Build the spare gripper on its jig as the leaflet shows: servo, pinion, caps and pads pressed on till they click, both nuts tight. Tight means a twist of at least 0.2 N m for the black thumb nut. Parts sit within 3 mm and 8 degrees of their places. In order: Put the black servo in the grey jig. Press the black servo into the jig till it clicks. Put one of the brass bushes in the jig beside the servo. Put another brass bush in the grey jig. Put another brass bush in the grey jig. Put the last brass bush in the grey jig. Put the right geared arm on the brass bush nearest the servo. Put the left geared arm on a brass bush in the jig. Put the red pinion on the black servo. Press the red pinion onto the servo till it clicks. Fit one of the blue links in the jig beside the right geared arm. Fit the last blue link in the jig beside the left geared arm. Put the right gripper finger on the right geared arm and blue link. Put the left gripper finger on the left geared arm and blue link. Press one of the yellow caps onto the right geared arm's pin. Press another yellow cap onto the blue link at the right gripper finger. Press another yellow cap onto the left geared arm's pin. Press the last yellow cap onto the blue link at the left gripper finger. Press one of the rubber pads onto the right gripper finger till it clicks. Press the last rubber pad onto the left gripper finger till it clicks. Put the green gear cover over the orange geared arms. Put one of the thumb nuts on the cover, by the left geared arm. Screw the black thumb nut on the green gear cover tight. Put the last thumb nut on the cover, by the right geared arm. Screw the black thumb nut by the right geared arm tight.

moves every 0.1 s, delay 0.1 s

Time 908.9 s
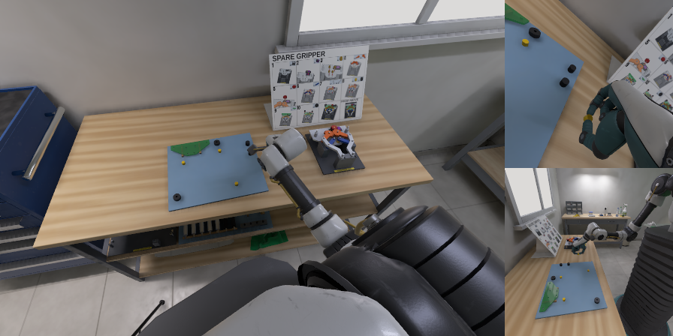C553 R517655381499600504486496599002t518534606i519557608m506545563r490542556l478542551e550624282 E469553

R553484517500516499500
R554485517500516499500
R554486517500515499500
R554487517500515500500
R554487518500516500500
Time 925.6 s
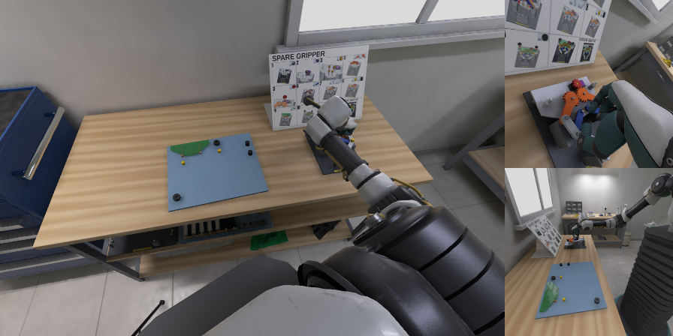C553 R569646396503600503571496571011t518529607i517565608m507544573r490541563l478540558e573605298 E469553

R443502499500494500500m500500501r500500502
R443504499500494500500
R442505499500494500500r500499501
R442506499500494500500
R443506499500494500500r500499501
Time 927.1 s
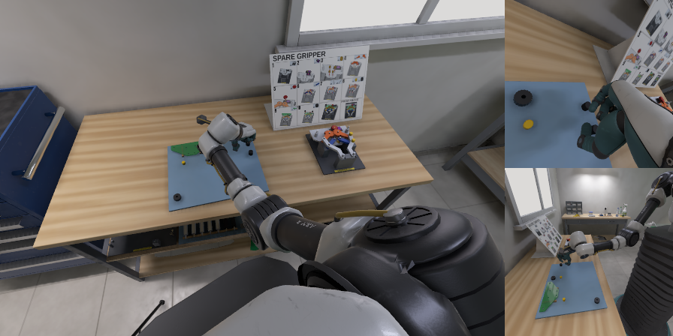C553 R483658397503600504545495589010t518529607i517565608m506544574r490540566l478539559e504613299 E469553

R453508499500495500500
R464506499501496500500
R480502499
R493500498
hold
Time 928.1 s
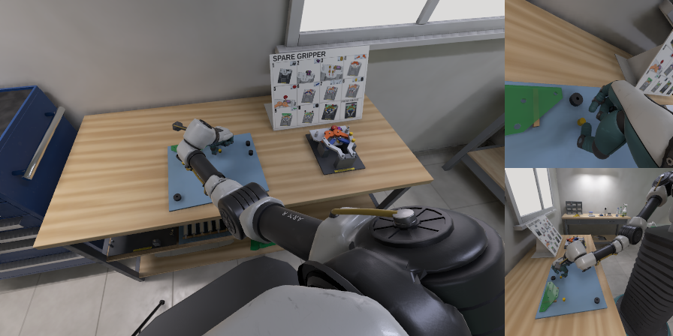C553 R465663397502600504539495592010t518529607i517565608m506544574r490540566l478539559e492605302 E469553

R500508500
R500505499
R500503499t500505500i501495500
R500502499
R500501499i501494500
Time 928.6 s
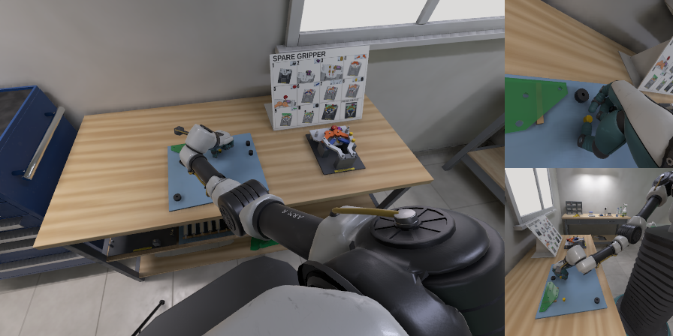C553 R465668397502600504539495592005t518532607i518561608m506544574r490540566l478539559e492604303 E469553

Rt500502500i501494500
hold
Rt500498499i500499499
Rt500501498i500498497m500500498r500501498l501500499
Rt501504497i501496497m500500497r500500497l501500497
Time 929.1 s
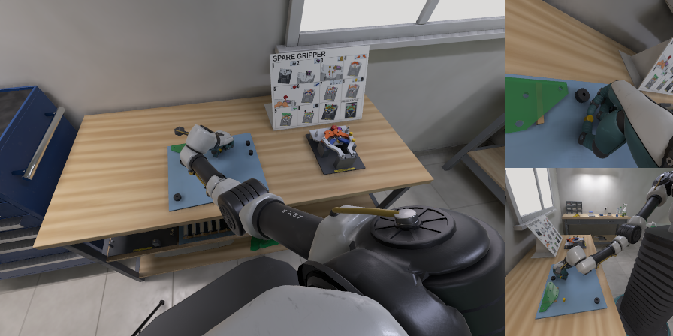C553 R465668397502600504539495592003t518532606i519558608m506544574r490540566l478539559e492604303 E469553

Rm500500497
R500494498t501505498i501494498m500500497r500500497l501500497
R500489498t500504498m500500497r500500497
R500483498t500502499i500496499m500500497l500500498
R500480499i500497499m500500497r500500497l500500498
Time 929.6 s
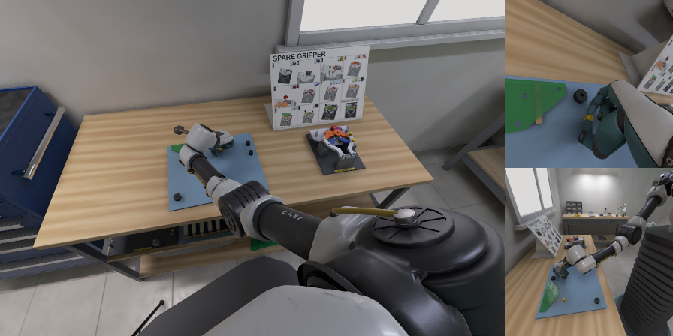C553 R465666397502600504539495592002t518534606i519557608m507544569r490540561l479540555e493604303 E469553

R500484499m500500497r500501498l500501498
hold
Rr500502500
R499499499
hold
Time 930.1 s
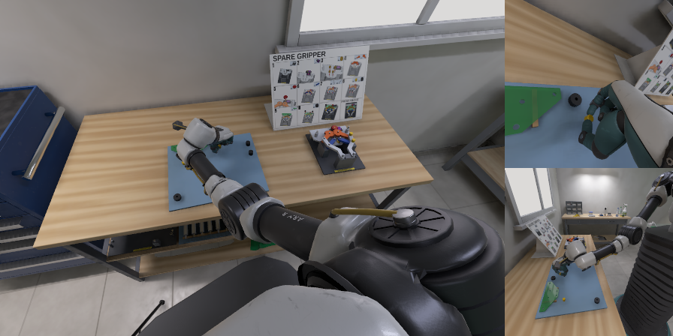C553 R465662397502600504539495592002t518534606i519557608m507544566r490541559l479541553e493605302 E469553

hold
R512495499500499500500
R527491500
R543489500
R550487501
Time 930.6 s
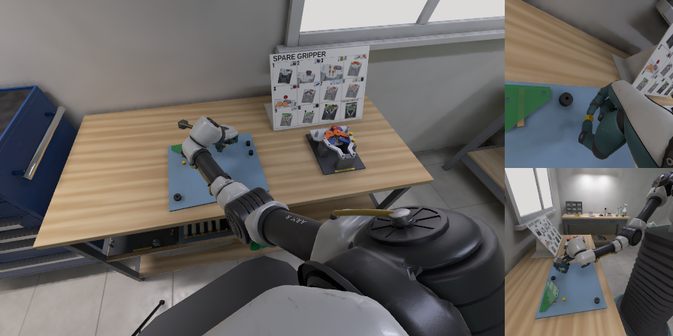C553 R474659398502600504539495592002t518534606i519557608m507544566r490542559l479541553e499610300 E469553

R554486501500499500500
R554486501
R554487501
R553487501
R554488501500499500500
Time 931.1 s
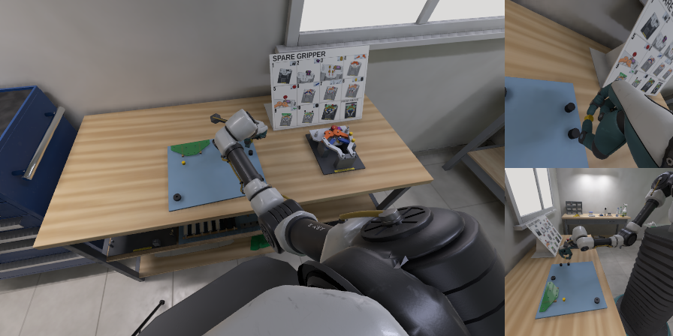C553 R499654398501600505538495592002t518534606i519557608m507544566r490542559l479541553e514617298 E469553

R555489501
R555490501499499499500
R554490501
R554491501500499500500
R554492500500499500500t499501499m500500501l500500501
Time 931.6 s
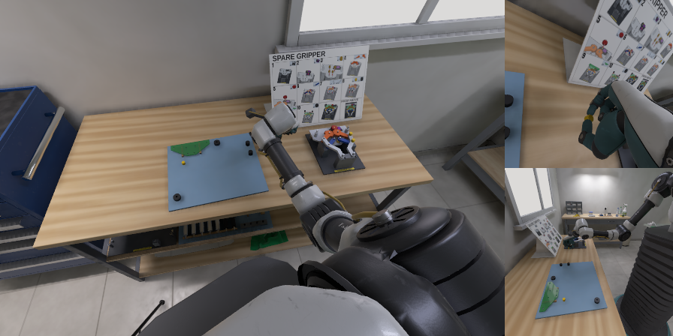C553 R529649399502600504536496593002t518534606i519557608m507544566r490542559l479541553e544618299 E469553

R555493501
R555493501500499500500
R555494501
R553495501
R545500501
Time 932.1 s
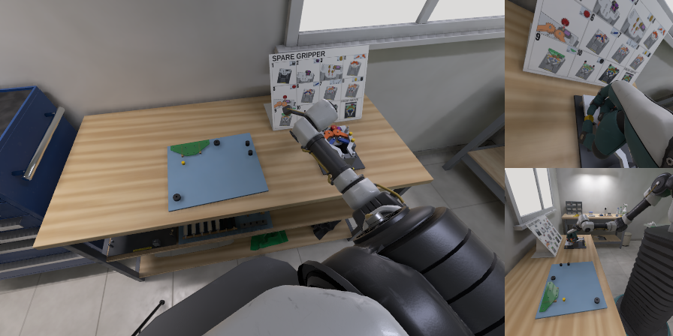C553 R554647400501600504535496594002t518534606i519557608m507544567r490542560l478541554e566610298 E469553

R533505500500499499500
R518505499i501496498
hold
Rt500502499r500500499l500500499
Rm500500499
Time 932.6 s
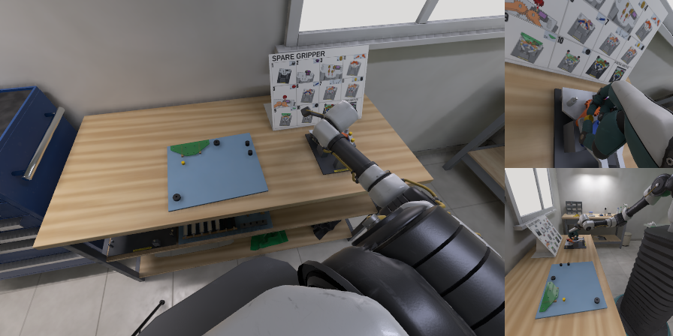C553 R566649400502600504534496594002t518534606i519557608m507544567r490542560l478541554e578602297 E469553

hold
R500500500
R499501500500500499500
R499502499
R499502499i500496497m500501499r500500499
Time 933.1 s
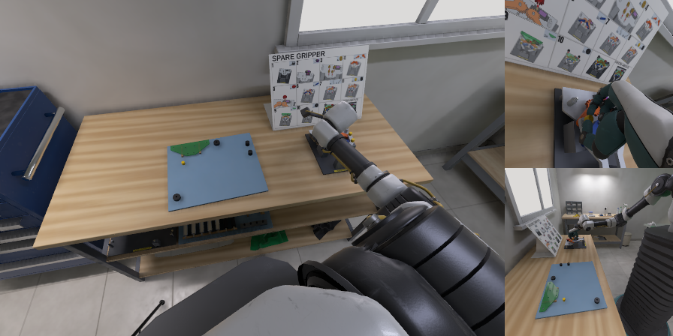C553 R566650400503600504534496594002t518534606i519557608m507544566r490542559l478541553e577603297 E469553

R499503499
R499503499l501501499
R499502499i501496498
Rt500501499
Rm500500501r500500501l500499501
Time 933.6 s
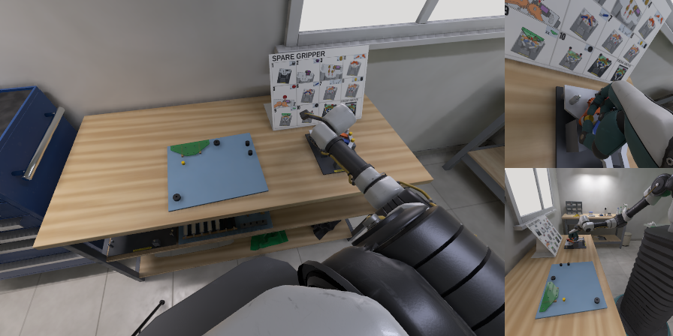C553 R566652400503600503534496594002t518534606i519557608m507545565r490542558l479541552e576604296 E469553

hold
hold
Rt500503498i501495497
Rt500505498i501493497m500500499r500501499l500501499
R499499499i501493496m500500498r499501498
R499501499t500506497i501492496l500501498
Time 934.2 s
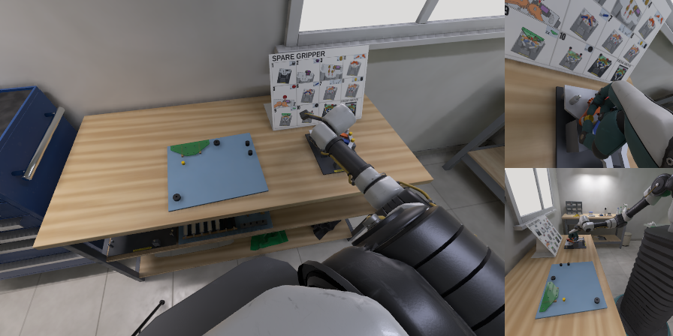C553 R566652400503600504534496594002t518534606i519557608m507545565r490542558l478541553e576604296 E469553

R499503499t501506497m500500498r500501498
R500504499t501507497
R500505499500500500500t501509496i502490495
R500507499t501510495i502489494
Rt501512494i502488493
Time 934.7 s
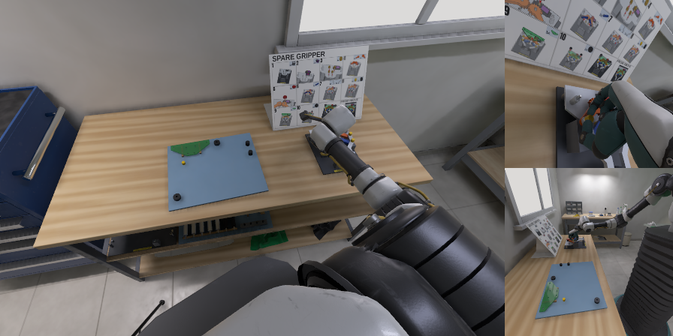C553 R566653401503600505533495594002t518534606i518557608m507545563r490543556l478542551e576605297 E469553

Rt502513494i503486492
R499505499t502514493i503485491
hold
Ri503485491
hold
R500502499
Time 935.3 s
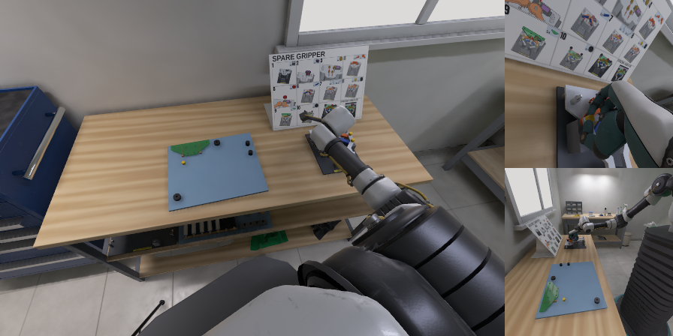C553 R566653401503600505533495594002t517534606i518557608m507545563r490543556l478542551e575605297 E469553

R500497498t503512495i503487493
R499496498t501505498i501494497
R499496499t500499500i500501500
R499496499t500497500i500503500
R499495499t500495500i500505499
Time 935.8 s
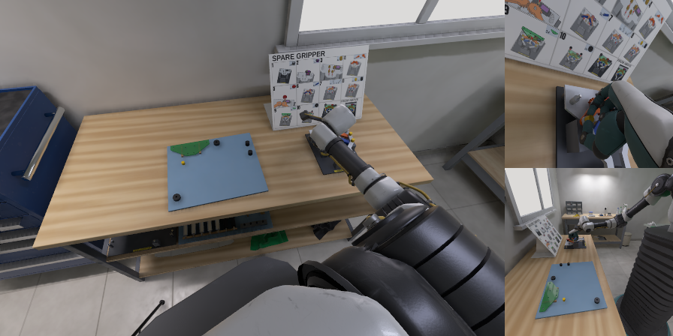C553 R566652400503600504534495594004t517533606i518558608m507545563r490543556l478542551e576604296 E469553

R499490499t500494500i499508499m500499504r500498503l501498502
R499483499t500498500i499506500m500500506r500499503l501498503
R493481495i499503500m500500506r500498507l500498505
R485487490t501501500m500500506l500499504
R476496484m500499505r500500504
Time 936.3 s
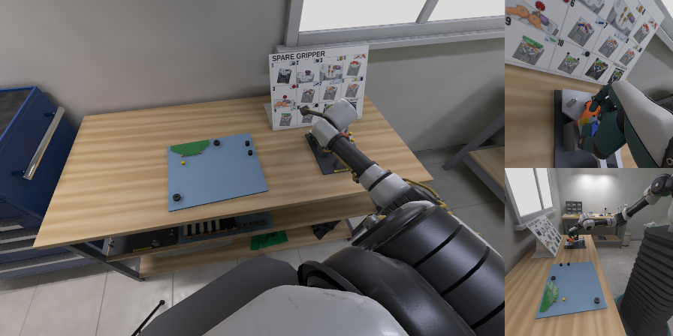C553 R564647399503600504534495594011t517529606i517565608m507544569r490541562l478539555e578602296 E469553

R469505481r500500502l501500502
R467516480r500500502
R469525482m500500501l500500502
R475526485r500499501
R481522488
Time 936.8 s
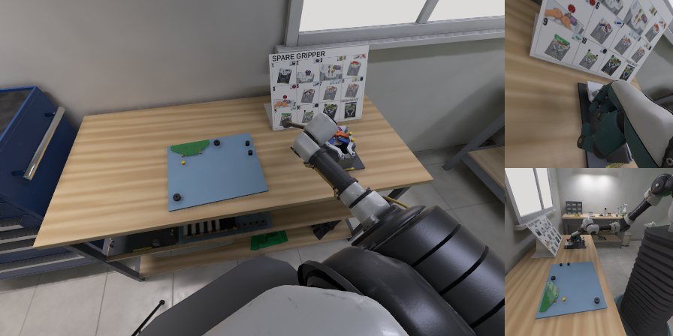C553 R550654391503600504534495594010t518529606i517565608m507543574r490541565l479539559e571611291 E469553

R488513493
R495505496
hold
hold
hold
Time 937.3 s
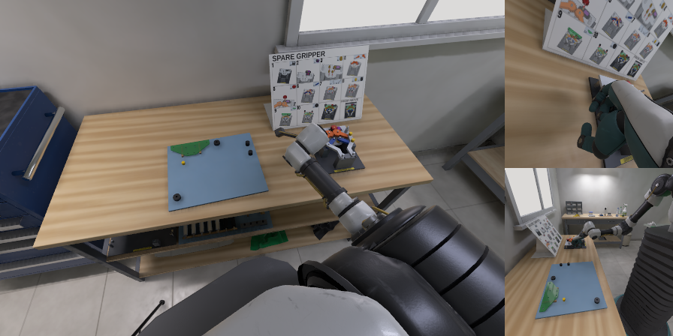C553 R546659388503600504534495594010t518529606i517565608m507543574r490540566l478539559e565616287 E469553

B500500502
B500500509
B500500520
B500500533
B500500545
B500500556
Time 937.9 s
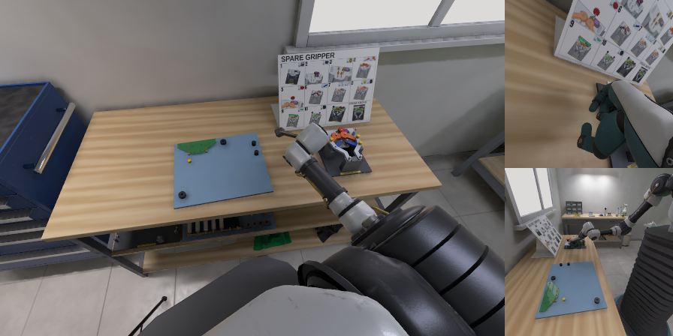C553 R546658388503600504534495594010t518529606i517565608m507543574r490540566l478539559e564616289 E469553

B500500565
B500500573
B500500577
B500500580
B500500582
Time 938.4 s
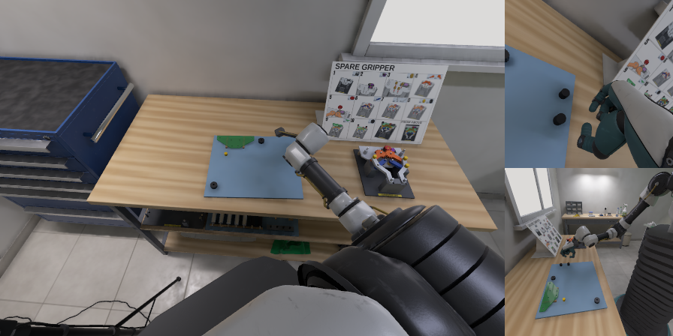C553 R546659388503600504534495594010t518529606i517565608m507543574r490540566l478539559e565616287 E469553

B500500581
B500500579
B500500574
B500500566
B500500558
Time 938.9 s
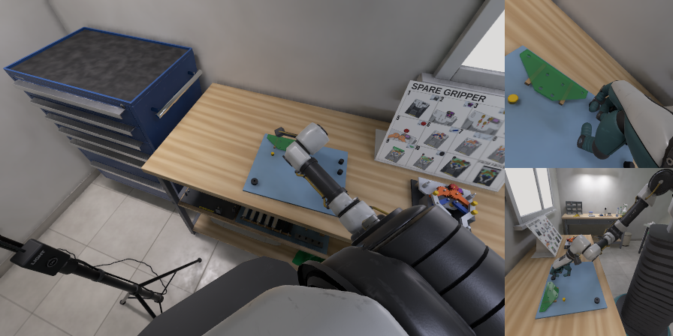C553 R546659388503600504534496594010t518529606i517565608m507543574r490540566l478539559e565616287 E469553

B500500547
B500500536
B500500523
B500500511
hold
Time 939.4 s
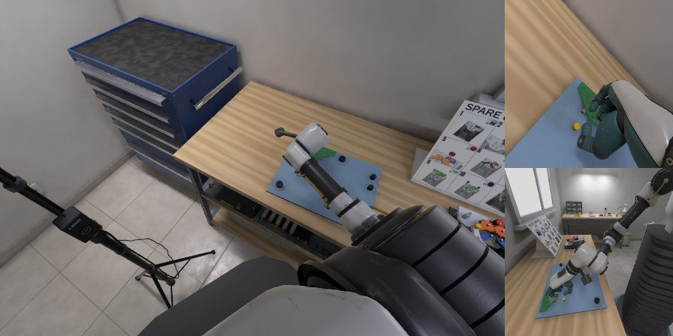C553 R546659388503600504534495594010t518529606i517565608m507543574r490540566l478539559e565616287 E469553

hold
hold
hold
hold
R500501497500493500500
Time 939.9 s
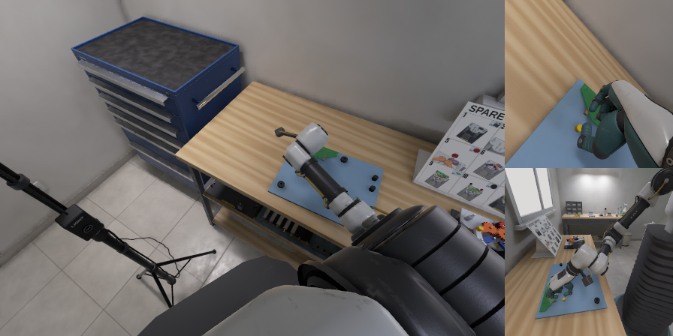C553 R546659388503600504534495594010t518529606i517565608m507543574r490540566l478539559e565616287 E469553

R502503495500486501500
R503505494500482501500
R502505495501483501500
R501504496500489501500
hold
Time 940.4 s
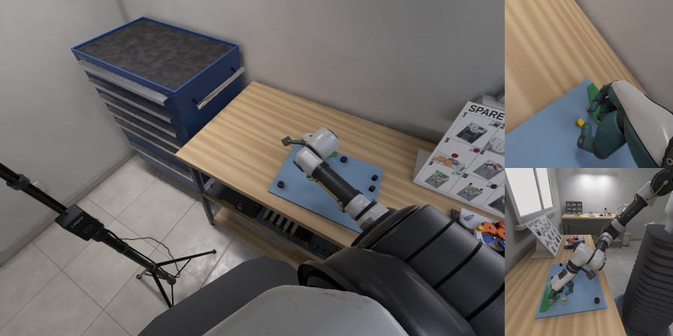C553 R547661386501600505511495599010t518529606i517565608m507543574r490540566l478539559e573612285 E469553

R499498499500499500500
hold
hold
R499505501
R499511501
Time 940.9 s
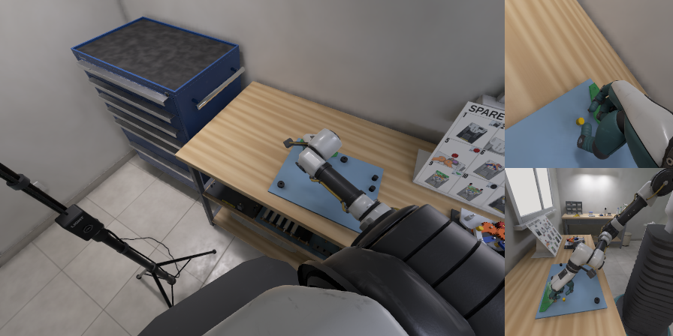C553 R547662386501600504509496600010t518529606i517565608m507543574r490540566l478539559e575612284 E469553

R498513500
R499510499
R499507499
R499504500t500505500i501495500
R499502500
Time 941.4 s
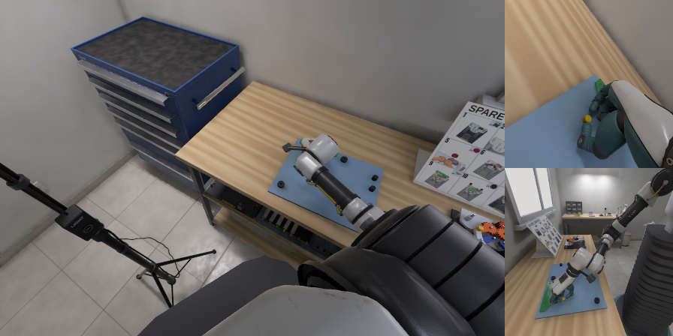C553 R547667386501600504509496600009t518530606i518564608m507543574r490540566l478539559e571614284 E469553

Ri501495500
Ri500495500
Rt500501500i500495500
Rt500497500i500499500
R500499499t500500498i500499498m500500499
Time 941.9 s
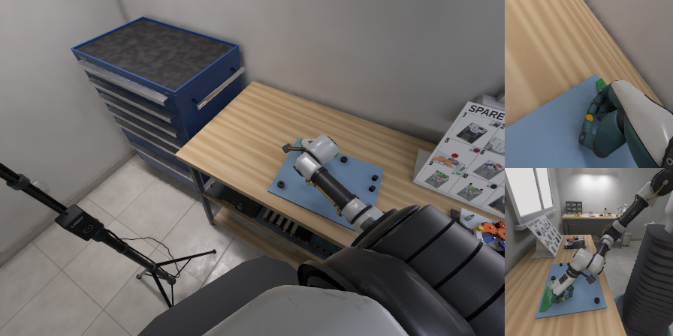C553 R547668387501600504509496600002t517533607i518558608m507543574r490540566l478539559e571614284 E469553

Rt501504497i501497497m500500497r500500497l501501498
R499498499i501496497
R499494500m500500497r500500497l501501497
R499491500t500504499i501494498m500500497r500500497
R499488499m500500497l500500498
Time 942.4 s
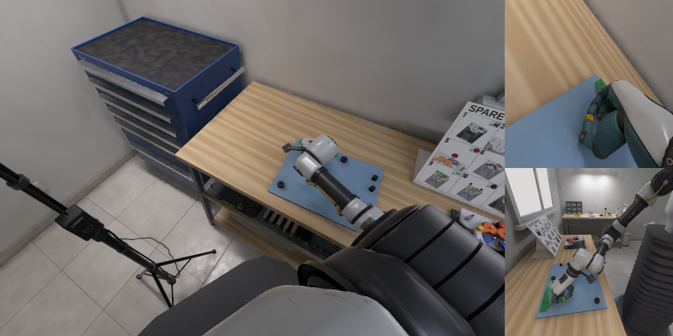C553 R547667387501600504509495600001t518534605i519558607m507543570r490540562l479540556e571614284 E469553

R499487499m500500497r500500497l500500498
R499482499t500505498m500500497r500500497l500500498
R500477499
R500470499i501494497m500500497r500501498l500501498
R500465500
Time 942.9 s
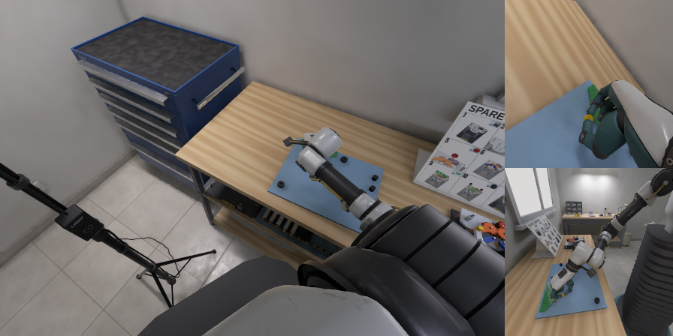C553 R547659386501600505509495600001t518534606i519557607m507543566r491540559l479540553e576611285 E469553

R499467500
R499474500m500501499r499501499l500501498
R498484499
hold
R499498500m500501499r500501499
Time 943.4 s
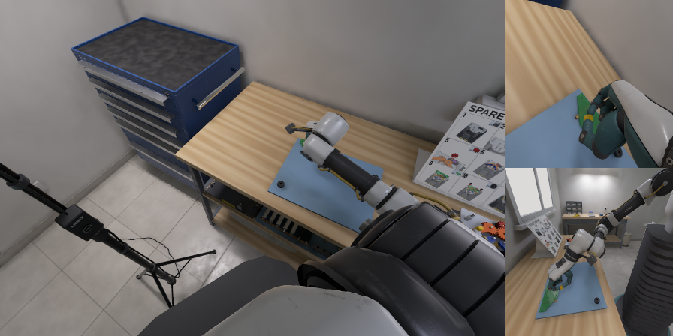C553 R547647386501600504509496600001t518534606i519557608m507544563r490541557l478542551e583603288 E469553

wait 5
R499498500
hold
hold
hold
B500500498
B500500490
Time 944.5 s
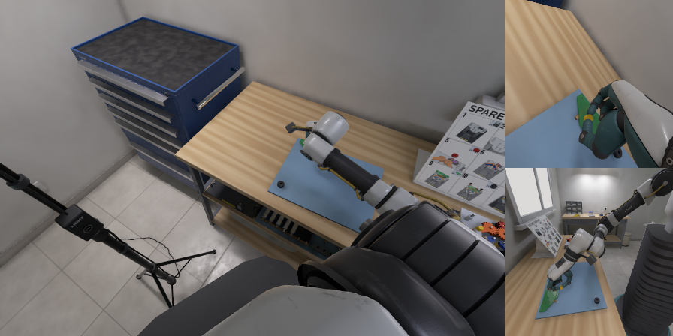C553 R547646387501600504509496600002t518534606i519557608m507545563r490542556l478542551e583603289 E469553

B500500479
B500500467
B500500457
B500500447
B500500438
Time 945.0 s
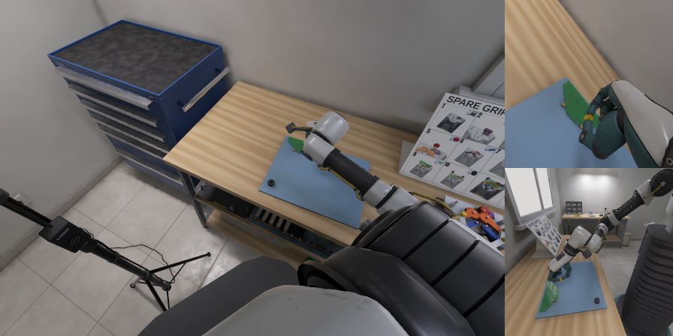C553 R547647387501600504509496600002t518534606i519557608m507545563r490542556l478542551e583603288 E469553

B500500430
B500500424
B500500420
B500500417
B500500416
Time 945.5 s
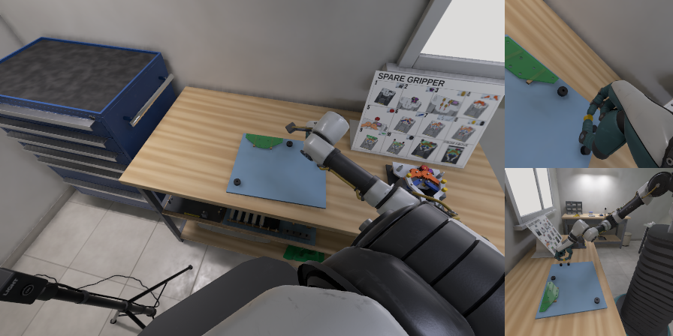C553 R547647387500600504509496600002t518534606i519557608m507545563r490542556l478542551e583603288 E469553

B500500415
B500500418
B500500423
B500500429
B500500435
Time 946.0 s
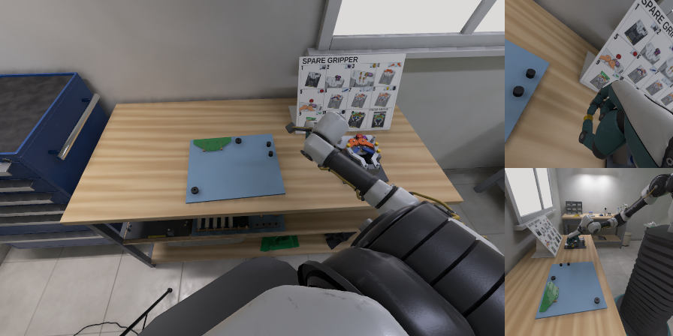C553 R547646387500600504509496600002t518534606i519557608m507545563r490542556l478542551e585603286 E469553

Rt499504499r500501500 B500500443
B500500453
B500500463
B500500475
B500500486
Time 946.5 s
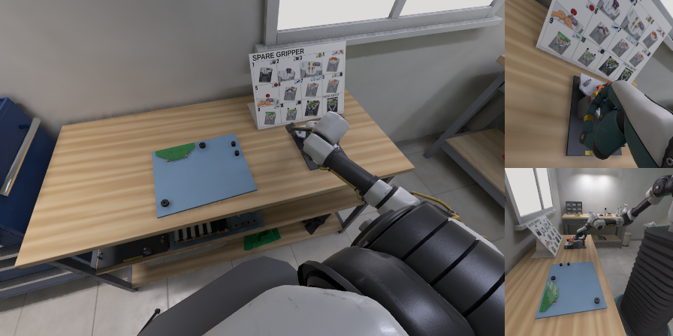C553 R547646387500600504509496600002t517534606i519557608m507545563r490543556l478542551e583603289 E469553

hold
hold
hold
R501498507500507499500 B500500500
R502497516500514499500
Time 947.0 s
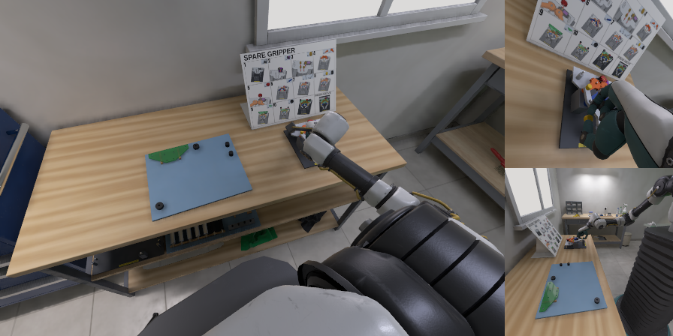C553 R547646387500600504509496600002t517534606i519557608m507545563r490543556l478542551e583603288 E469553

R503498525500521499500
R503500529500525499500
R502505524500522499500
R501508516500515499500
R501507507500508499500t501505498
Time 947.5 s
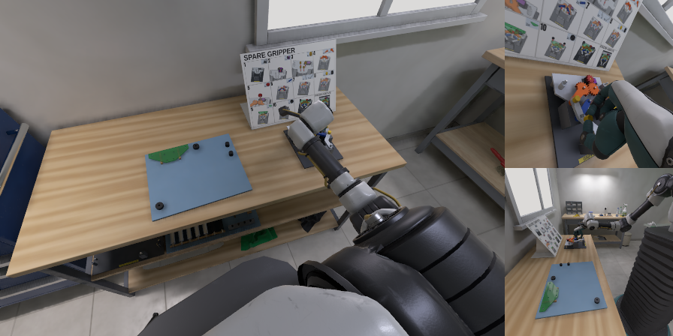C553 R549648398503600503543496590002t517534606i519557608m507545563r490543556l478542551e561612298 E469553

hold
hold
hold
R500498499
hold
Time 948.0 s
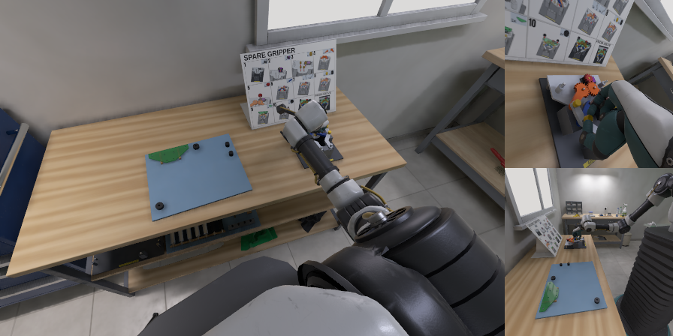C553 R549649400503600503547496588002t517534606i519557608m507545563r490543556l478542551e558613299 E469553

R501498499
hold
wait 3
R499499499500499500500
R500501499
R500502499
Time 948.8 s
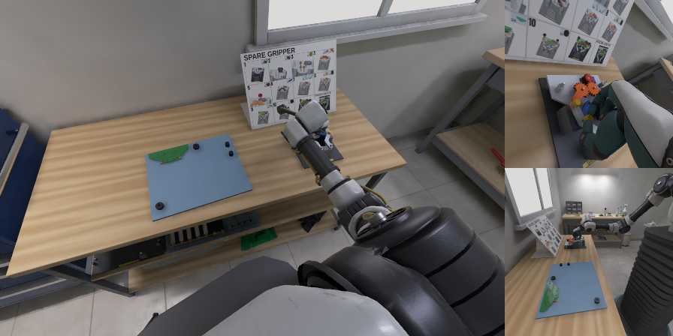C553 R550650400503600503546496589002t517534606i519557608m507545563r490543556l478542551e559613299 E469553

R500503499
R499503499
R499502499
hold
hold
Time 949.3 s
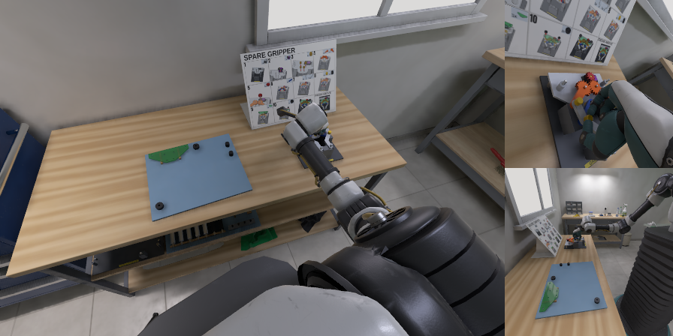C553 R550652400503600503546496589002t517534606i519557608m507545563r490543556l478542551e558613298 E469553

hold
Rt502509496i502490495m500500501l500500501
Rt502513493i502487492
R500500499
R500501499t501515493i501485491
R500503498m500500499
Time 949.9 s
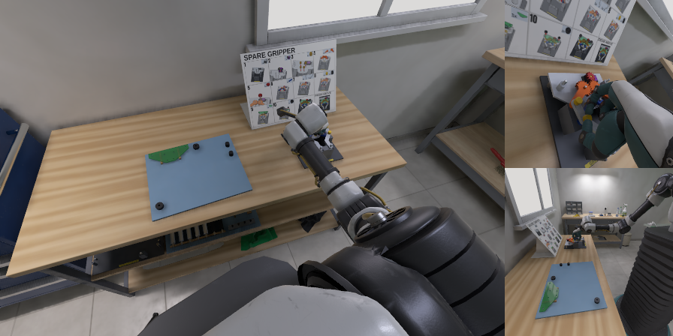C553 R550652400503600503546496589002t518534606i522556608m507545563r490543556l478542551e558613299 E469553

R499504498t502515492
R500505498
R500507498
R500507498
hold
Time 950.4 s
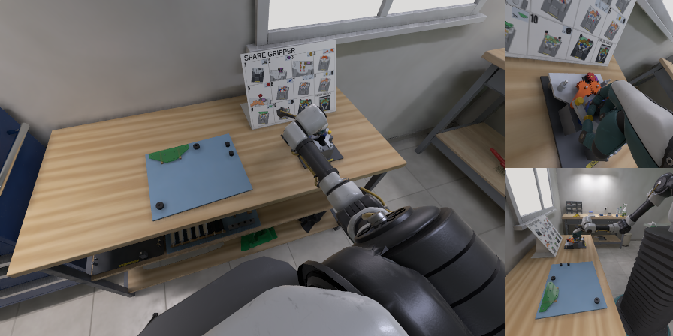C553 R550652401504600504546495589002t518534606i519557608m507545563r490543556l478542551e558613299 E469553

hold
R500501498
R501496498t501511495i501489494
R500494498t500504498i500496498
Rt500499500i500501500
R499495498t500496500i500503500
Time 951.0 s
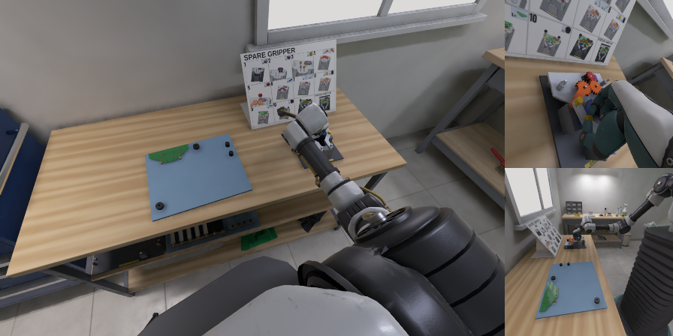C553 R550651400503600503546496589002t518534606i518557608m507545563r490543556l478542551e559613298 E469553

R499495499t500494500i500505500
R500489499t500493501i500508499m500499505r500499502l501498503
R497484499t500496500m500498507r500498506l500499503
R486484498i499505500m500499508r500499504l500499504
R471489496500501500500m499500506
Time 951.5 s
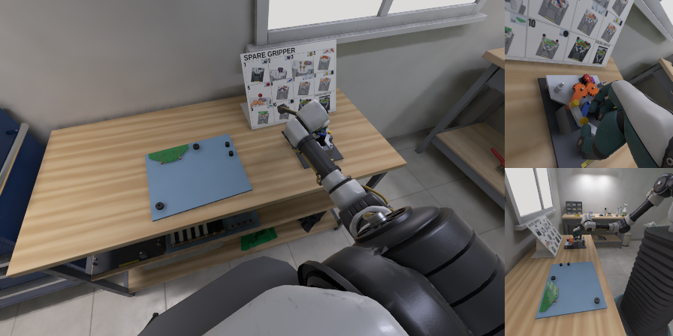C553 R550648400504600503546496588013t518526607i518565608m507544567r490542559l478540554e560612299 E469553

R455495495i499501500m499500504r500500502
R444500494500501500500m500500503l500500502
R439504493500501500500
R439507493500502500500r500500502
R441510493l501500501
